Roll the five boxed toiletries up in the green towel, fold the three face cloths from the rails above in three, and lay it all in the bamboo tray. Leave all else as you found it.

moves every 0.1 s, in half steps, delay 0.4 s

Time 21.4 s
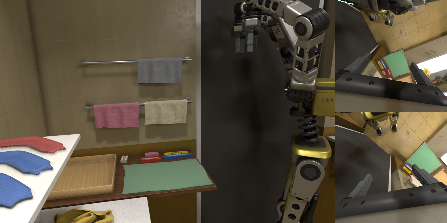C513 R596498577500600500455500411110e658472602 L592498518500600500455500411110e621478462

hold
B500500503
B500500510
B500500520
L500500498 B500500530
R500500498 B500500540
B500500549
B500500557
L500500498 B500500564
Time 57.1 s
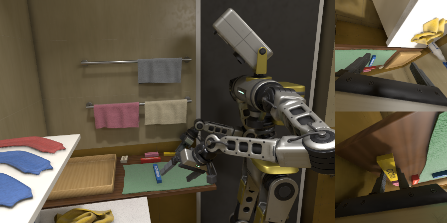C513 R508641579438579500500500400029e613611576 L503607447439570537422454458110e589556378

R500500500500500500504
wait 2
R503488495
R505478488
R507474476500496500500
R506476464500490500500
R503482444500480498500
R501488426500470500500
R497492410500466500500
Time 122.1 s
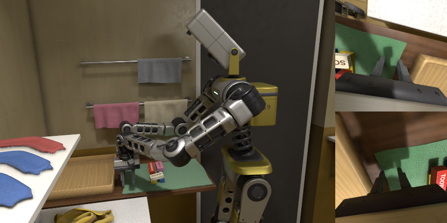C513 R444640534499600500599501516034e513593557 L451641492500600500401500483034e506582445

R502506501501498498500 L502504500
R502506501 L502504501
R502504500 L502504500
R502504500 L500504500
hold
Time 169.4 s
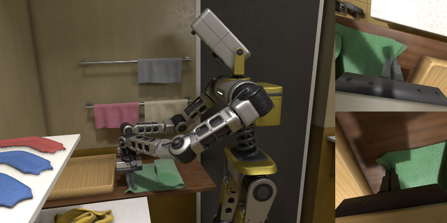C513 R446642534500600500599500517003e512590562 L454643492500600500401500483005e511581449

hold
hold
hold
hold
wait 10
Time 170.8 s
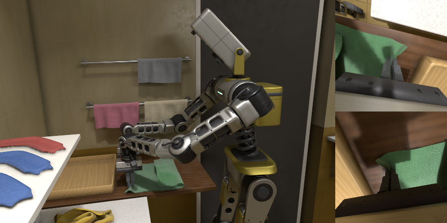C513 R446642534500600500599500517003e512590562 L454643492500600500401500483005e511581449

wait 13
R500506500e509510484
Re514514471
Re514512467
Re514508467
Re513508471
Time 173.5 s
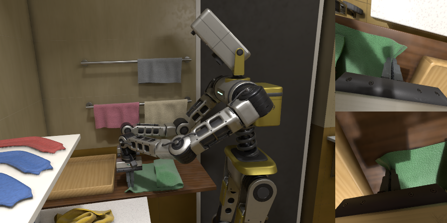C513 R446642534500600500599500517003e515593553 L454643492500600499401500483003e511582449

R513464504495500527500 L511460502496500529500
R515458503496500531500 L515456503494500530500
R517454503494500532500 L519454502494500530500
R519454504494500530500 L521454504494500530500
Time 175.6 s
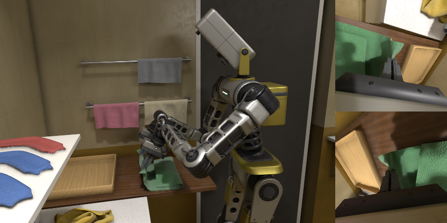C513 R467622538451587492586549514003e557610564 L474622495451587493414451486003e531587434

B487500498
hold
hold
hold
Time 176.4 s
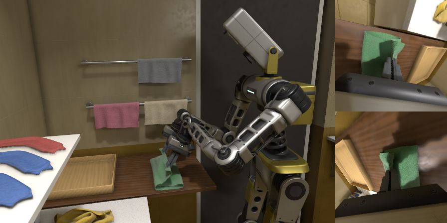C513 R490623541451587493586549512003e577610565 L496622498451587494414450488003e549587436

R507504503 L507504503
R511508504499498502500 L515508505499498502500
R518512506499498504500 L525514509499498504500
R522516507499498506500 L529516510497496507500
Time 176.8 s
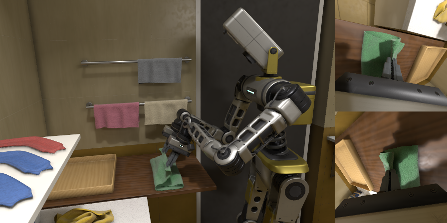C513 R490622541451587493586549512003e577610565 L496622498451587494414450488003e549587436

R527518508500496508500 L531518509497496507500
R528518506500496508500 L532518507497496507500
R528518506499498506500 L532518505499498506500
R526518506499500504500 L530518505499500504500
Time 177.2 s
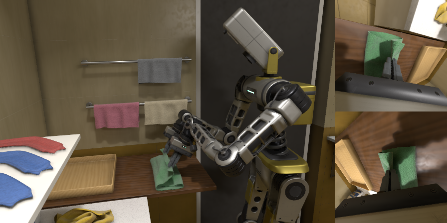C513 R494624542450586492585551513003e583612567 L500624500449586493415449487003e551589437

R526518504499500504500 L526518504499500504500
R526516504499500504500 L526516504499500504500
R524514505499500504500 L523514503499500504500
R519512504 L517512504
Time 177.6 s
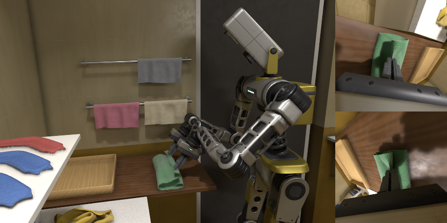C513 R499628543446583491582555514003e590613569 L506628501446583491418445486003e553592437

R513510503499500502500 L513510503500500502500
R509506502 L507506503500500502500
L504504499
R502502500
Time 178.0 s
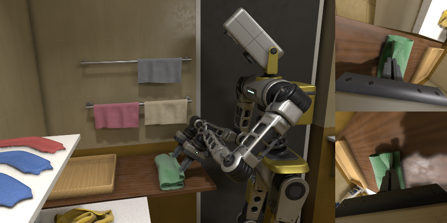C513 R504631544443582490581558514003e598614572 L512631502443582490420442486003e556595437

L500500500
hold
hold
hold
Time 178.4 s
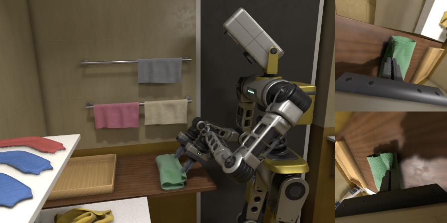C513 R506632544442581490580559514003e601614572 L514633502442581490420441486003e557596437

L498500500
R498500499
L498498500
hold
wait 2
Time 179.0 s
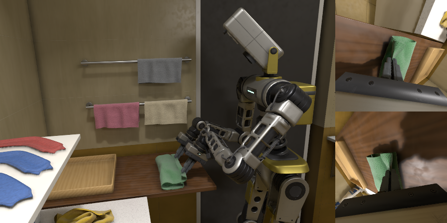C513 R506633544443581490580558514003e601614572 L513633502442581490420442486003e557596437

R507500503500500502500 L506500501499500502500
R513500503 L513500501
R519498504501500504500e527500500 L519502504
R524498505 L526502504500500502500
R528500506499500504500 L530502505499500504500
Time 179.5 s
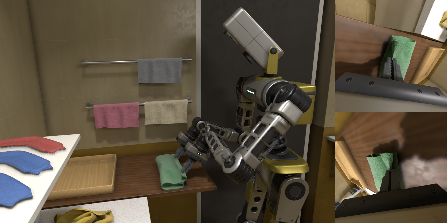C513 R506633544442581490580558514003e601614572 L513632502442581490420442486003e557595437

R530502507 L530502505
R528504506 L528504506499500502500
R526504504500500502500 L524504505
R519504504 L519504504500500502500
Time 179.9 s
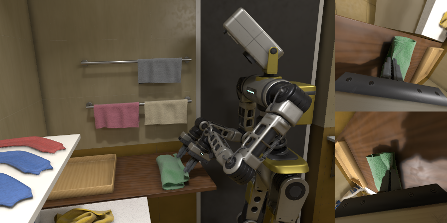C513 R510632545441580490579560514003e606614573 L517633503441580490421440486003e558597438

R513504503 L513502501
L506502501
R502500500
hold
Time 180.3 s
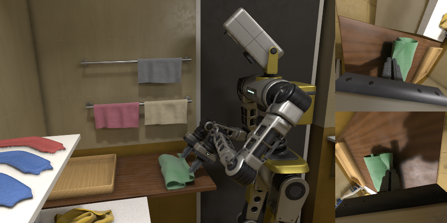C513 R516633546440579490578561514003e613613575 L523633504440579489422439487003e560598439

hold
hold
hold
R498488500499500502500 L498488500499500502500
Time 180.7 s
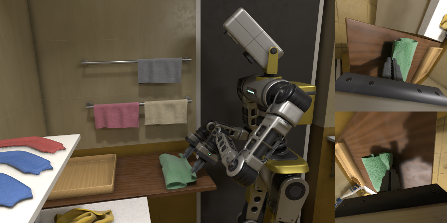C513 R518633546439579490578562514003e615613576 L525634504439579490422438487003e561599439

R494474499 L494474499
R485462499499500504500 L485460497499500504500
R476454495499500504500e466506487 L476452495499500504500
R463446492499500506500e448508481 L466446494499500504500
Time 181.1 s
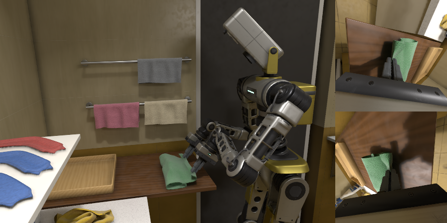C513 R518633546439579490578562514003e615613576 L525633504439579489422438487003e561599439

R451444491499500506500e432506481 L451442491499500506500
R434446489499500504500e415502479 L434446489499500506500
R419452486499500504500 L418452484
R412468484 L412470484
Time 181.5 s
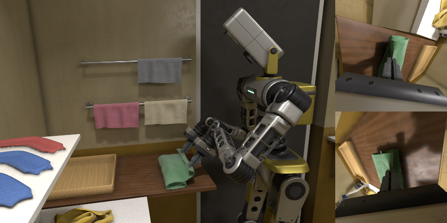C513 R513623545436576489575564513003e608614574 L520623504437577489424436487003e557596439

R410488484 L410488484e475468489
R408500483500500498500 L408500483500500500500
R405504481 L406504483501500498500
R410510482499500496500e428472474 L410512484501500496500
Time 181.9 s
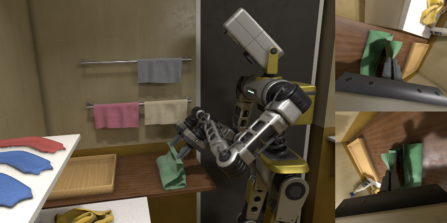C513 R496613543435575489574566513003e588613569 L504613501435575489426434487003e550589438

R414518485501500496500 L414518485501500496500
R419534486501500496500 L419534486501500496500
R423552487501500496500 L423550487501502496500
R433560487501500496500 L434560489501502496500
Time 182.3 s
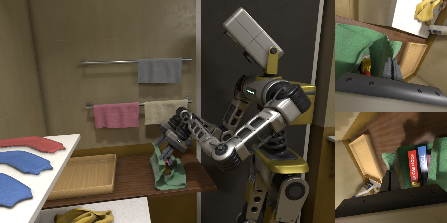C513 R479614540436576489575565513003e575609566 L486614498436576489425435487003e547585437

R441560487501500496500 L442560489501500496500
R451558491501500496500 L449556492501500496500
R457556494 L455554494
R466550494500500498500 L466548496501500498500
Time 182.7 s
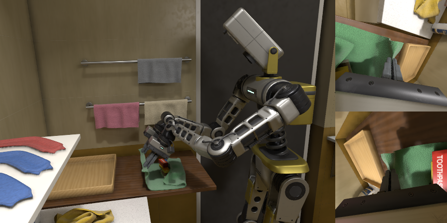C513 R462622537440579489578561513003e562602562 L469622495440579489422439487003e544582441

R474542494500500498500 L476542495501500498500
R483532498 L485532497
R491524498502500500500 L492522500
L496512499
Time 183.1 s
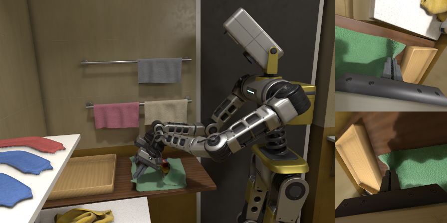C513 R450635535442581490580559514003e552594558 L458635493442581489420441486003e542581451

R500504500
L500500500500500498500
hold
hold
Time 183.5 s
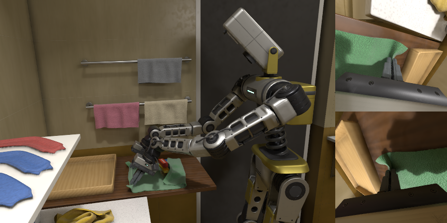C513 R448640534443581490580558514003e550591557 L455640492443581490420442486003e542580454

hold
hold
hold
hold
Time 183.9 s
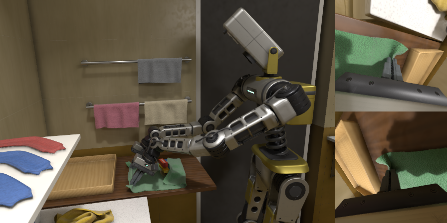C513 R448640534443581490580558514003e549591557 L455640492443582490419442486003e542580455

hold
hold
hold
hold
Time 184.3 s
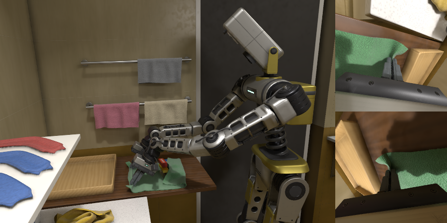C513 R448640534443581490580558514003e549591557 L455640492443582490419442486003e542580455

hold
hold
hold
hold
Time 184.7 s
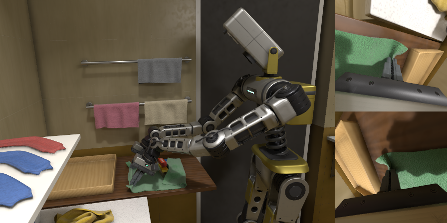C513 R448640534443581490580558514003e549591557 L455640492443582490419442486003e542580455

hold
hold
hold
hold
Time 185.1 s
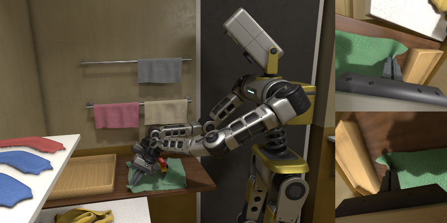C513 R448640534443581490580558514003e549591557 L455640492443582490419442486003e542580455

hold
hold
hold
hold
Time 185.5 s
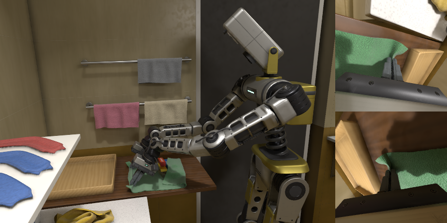C513 R448640534443581490580558514003e549591557 L455640492443582490419442486003e542580455

hold
hold
hold
hold
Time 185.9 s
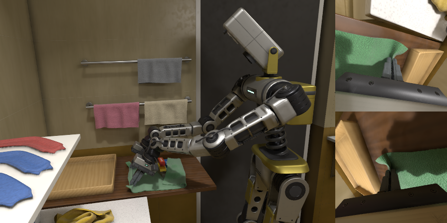C513 R448640534443581490580558514003e549591557 L455640492443582490419442486003e542580455

hold
hold
hold
hold
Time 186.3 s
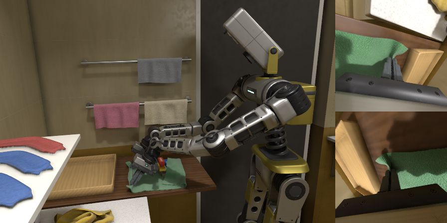C513 R448640534443581490580558514003e549591557 L455640492443582490419442486003e542580455

hold
hold
hold
hold
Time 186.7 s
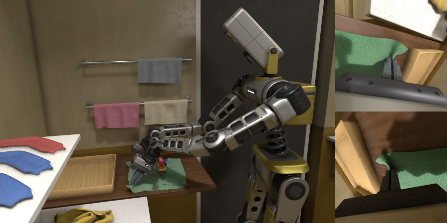C513 R448640534443581490580558514003e549591557 L455640492443582490419442486003e542580455

hold
hold
hold
hold
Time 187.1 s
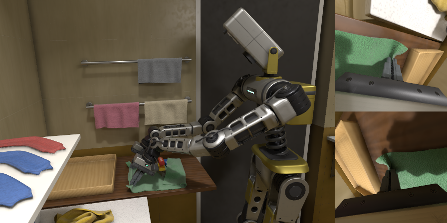C513 R448640534443581490580558514003e549591557 L455640492443582490419442486003e542580455

hold
hold
R498500500500500498510 L500500500500500500510
R498498499500500498512 L500498500500502500512
